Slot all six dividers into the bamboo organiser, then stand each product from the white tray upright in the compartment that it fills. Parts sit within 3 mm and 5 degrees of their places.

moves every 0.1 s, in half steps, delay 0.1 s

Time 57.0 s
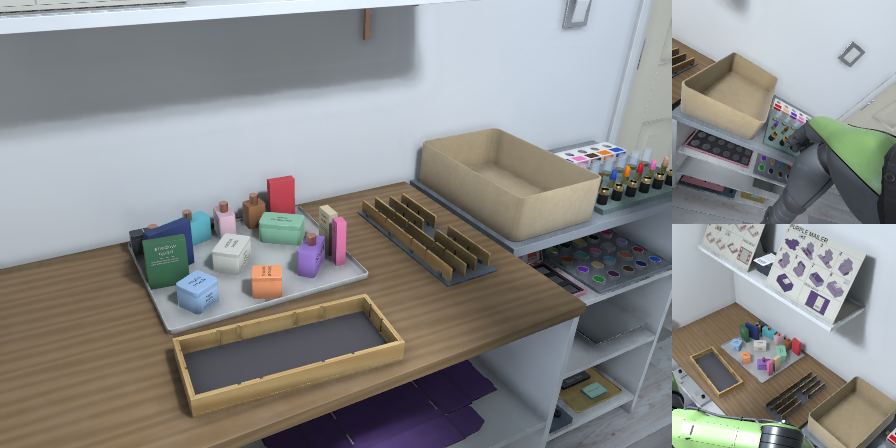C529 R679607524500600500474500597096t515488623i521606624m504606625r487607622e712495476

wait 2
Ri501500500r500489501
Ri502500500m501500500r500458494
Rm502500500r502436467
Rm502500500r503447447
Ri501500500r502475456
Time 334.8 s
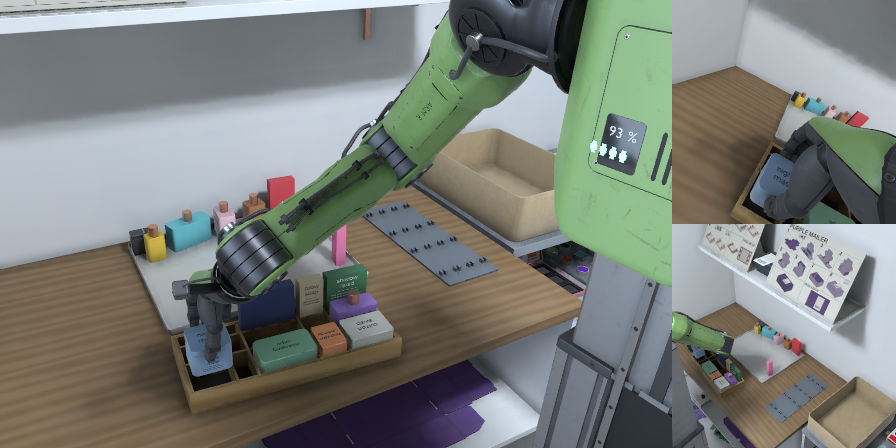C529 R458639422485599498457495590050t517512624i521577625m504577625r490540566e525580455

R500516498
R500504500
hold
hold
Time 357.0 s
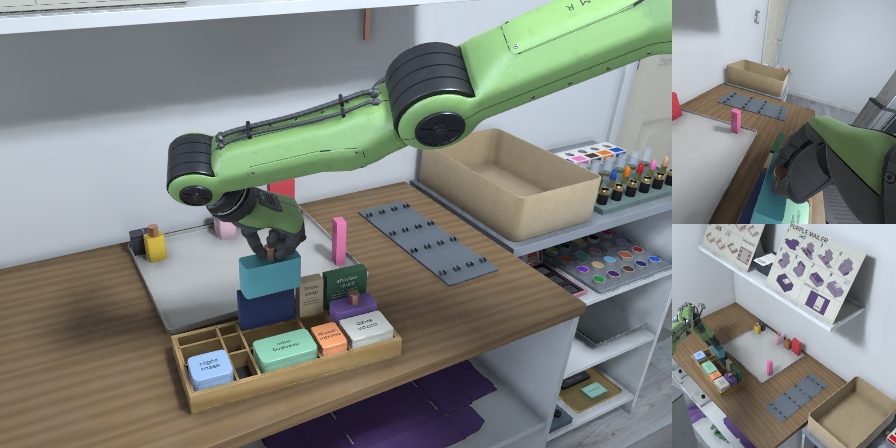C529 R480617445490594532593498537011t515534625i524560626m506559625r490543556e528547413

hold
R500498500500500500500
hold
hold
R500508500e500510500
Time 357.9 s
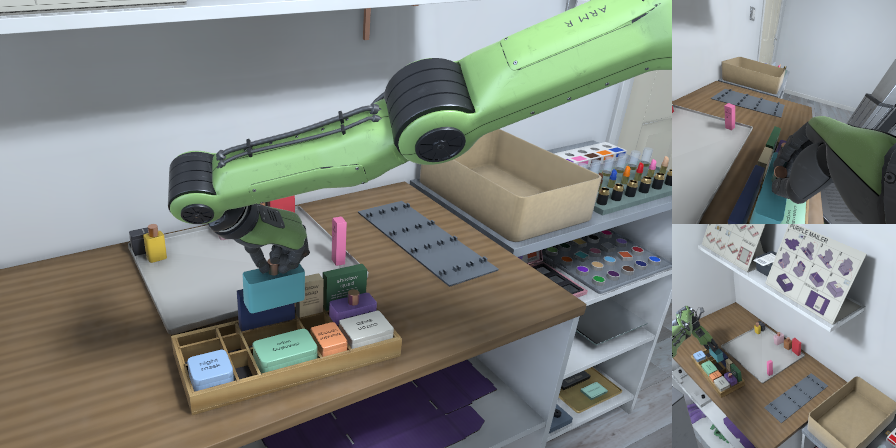C529 R481623444491594532593497536011t515534625i524560626m506559625r490543556e528552411

R500552498e500546498
R500544500e500546500
R498530500e501544504
R498514500
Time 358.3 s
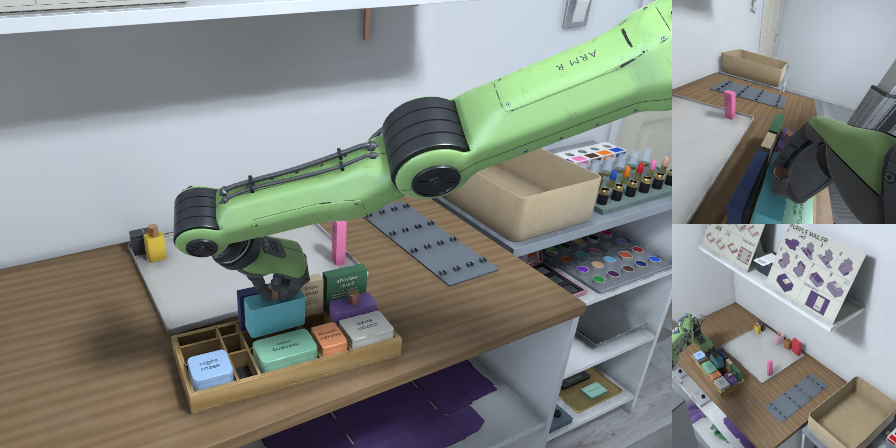C529 R481634444490594532593497536011t515534625i524560626m506559625r490543556e528563411

hold
hold
hold
hold
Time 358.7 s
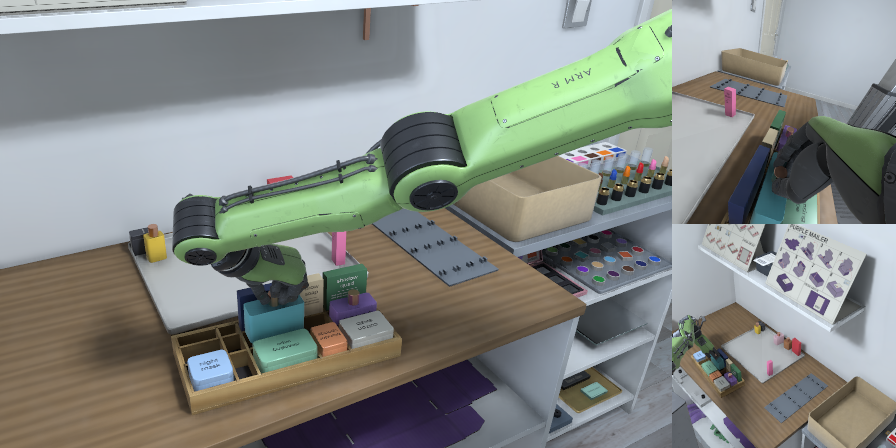C529 R480636444491594532593497536011t515534625i524560626m506559625r490543556e528566411

R498496500498502500500
R498492500496504501500
R498488500496504499500
R500488500496504499500
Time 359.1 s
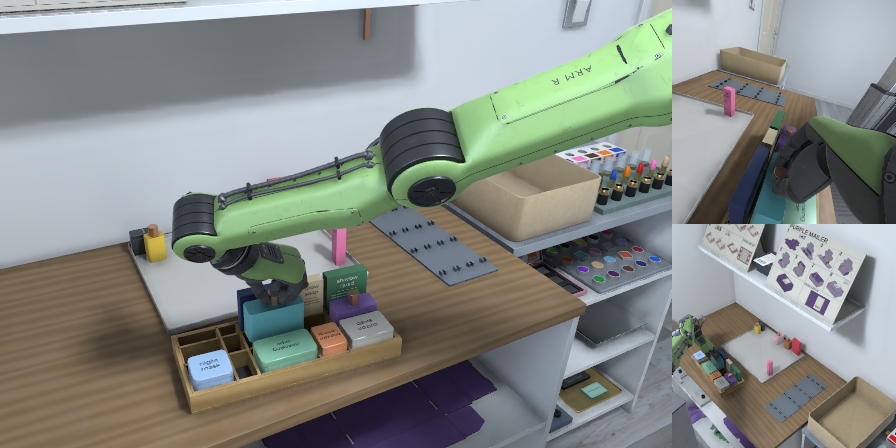C529 R480635444491595531594498535011t515534625i524560626m506559625r490543556e527564411

hold
hold
hold
hold
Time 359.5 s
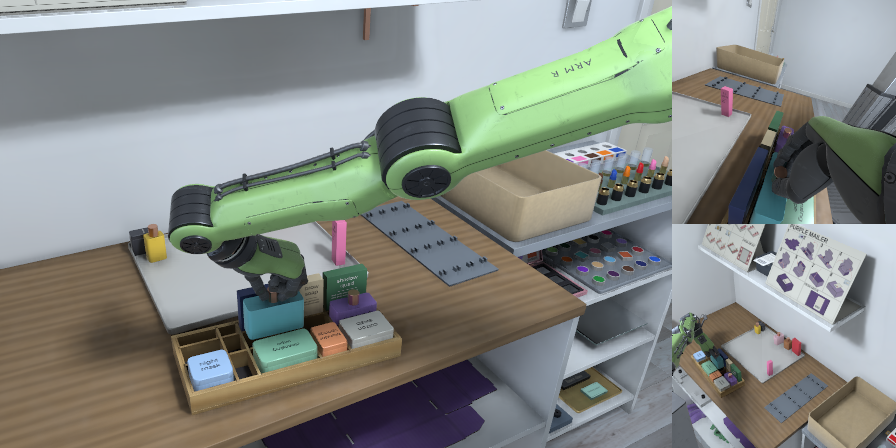C529 R480634444492595529594498533011t515534625i524560626m506559625r490543556e526562410

hold
R500498500
R500498502
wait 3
R500494500t504516495i497489496
R498492500
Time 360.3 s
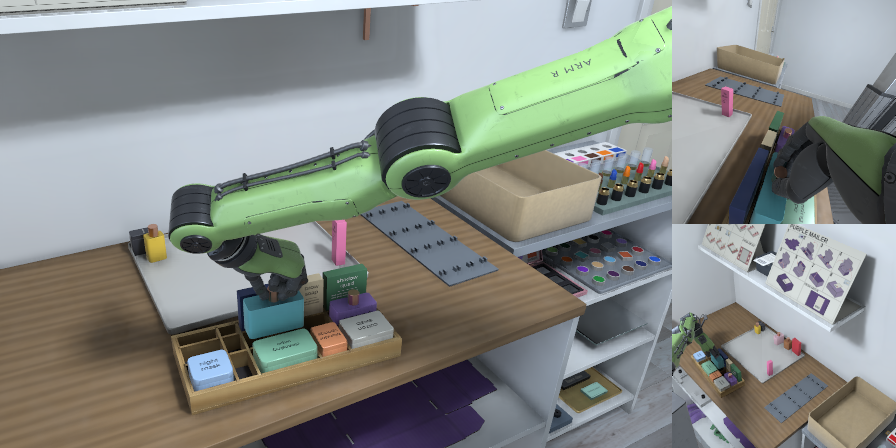C529 R480634444492595529594498533011t515534625i524560626m506559625r490543556e526562411

R498492500
R500496500
hold
hold
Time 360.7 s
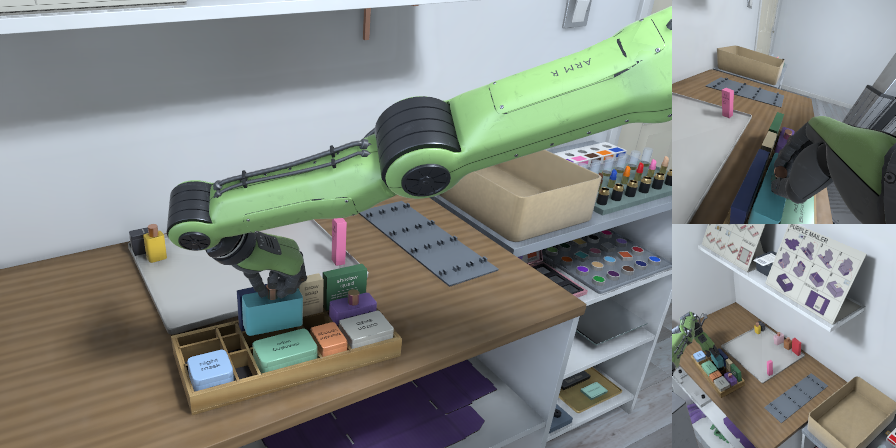C529 R480633444492595529594498533011t516534625i523560626m506559625r490543556e526562411

R502502500
R502510500e498508500
R500516500e498516500
R500514498e498516500
Re498508500
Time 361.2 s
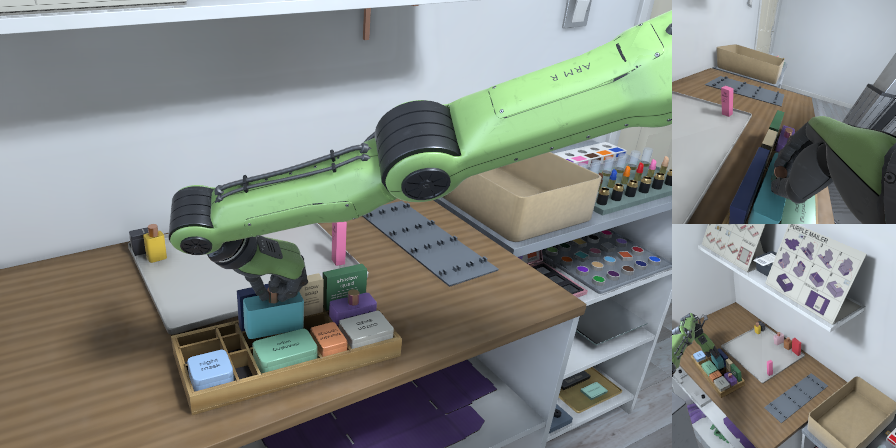C529 R480635444492595529594498533011t516534625i523560626m506559625r490543556e526563411

R500498500t502516495m500495498
hold
hold
hold
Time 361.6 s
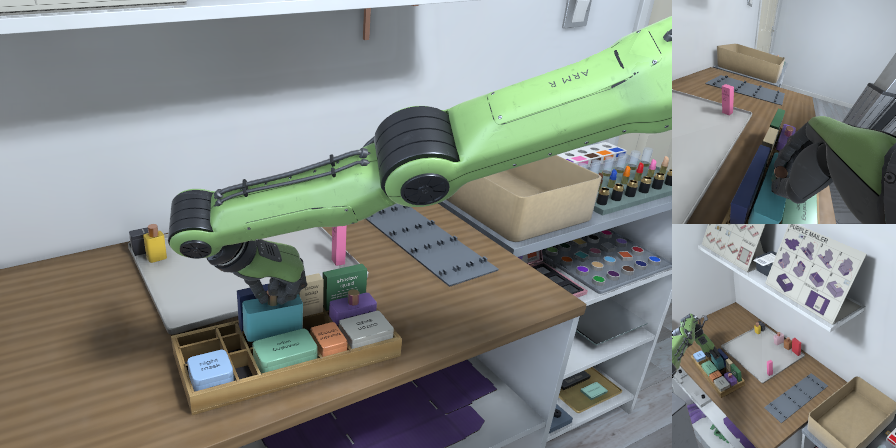C529 R480636444492595529594498533011t515534625i523560626m507559625r490543556e526564411

R500500498500496498500
R500502498499492496500
R502502498499492496500
R500500500
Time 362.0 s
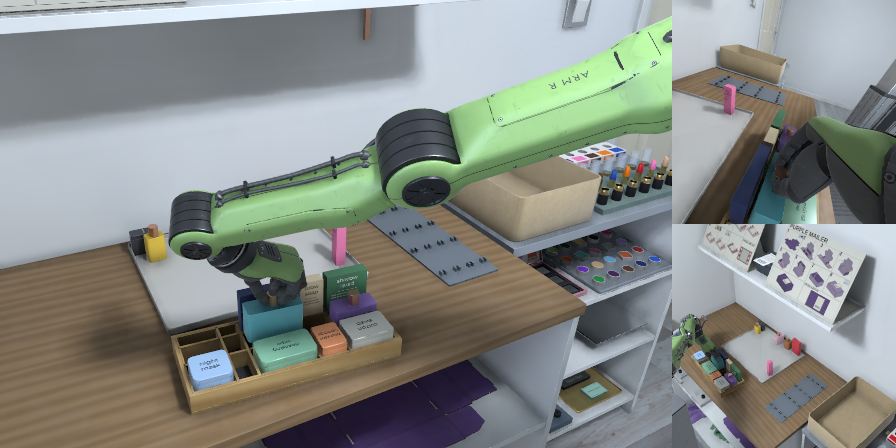C529 R480636444492596529593497536011t515534625i523560626m507559625r490543556e527565411

hold
hold
hold
R500504498e498508500
R500512498e498514500
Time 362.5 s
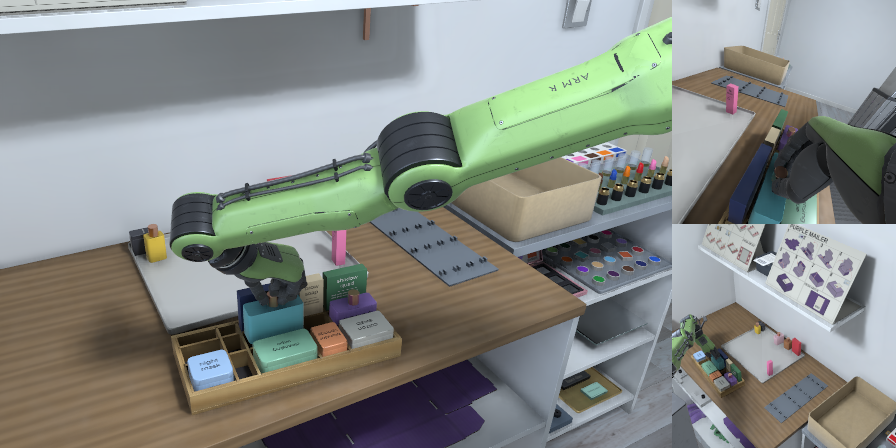C529 R480636444493596528593496538011t515534625i523560626m507559625r490543556e527566411

R500514500e500516500
hold
hold
hold
